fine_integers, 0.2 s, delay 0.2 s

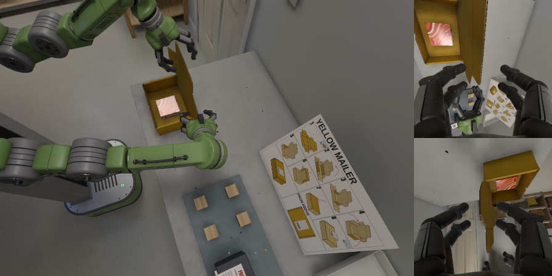R 654 -187 205, 12 74 -66, -98 20 6, 48, tips 18 -32 146, 18 32 147, -18 32 146, -18 -32 147. L 655 -30 334, 38 -12 -92, 92 6 38, 58, tips 18 37 146, 18 -37 146, -18 -37 147, -18 37 147. Base. Camera 554 -523 885, 15 34 -93, 94 -33 3
65420,-18733,20538,-15028,18951,7381,4775,1830,-3170,14616,1842,3206,14674,-1842,3194,14644,-1842,-3185,14669,65491,-2990,33417,19176,19891,2580,5818,1815,3725,14646,1842,-3693,14631,-1842,-3724,14657,-1842,3711,14676,0,0,0

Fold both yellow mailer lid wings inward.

65689,-14520,17399,-15224,18222,7568,2294,1830,-2130,14619,1842,1959,14580,-1842,1953,14552,-1842,-1938,14575,65508,-2915,33410,19180,19895,2572,5860,1815,3746,14649,1842,-3723,14634,-1842,-3708,14632,-1842,3715,14670,2,-2,3
